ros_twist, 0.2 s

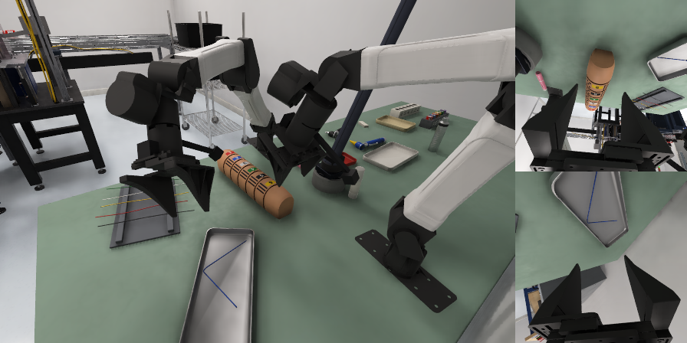R 438 89 134, 15 66 -74, -67 62 41, 75. L 198 78 128, 8 -44 -89, 99 16 1, 75. Camera 496 465 446, -40 -75 -53, -89 46 2

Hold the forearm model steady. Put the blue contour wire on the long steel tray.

finished: true
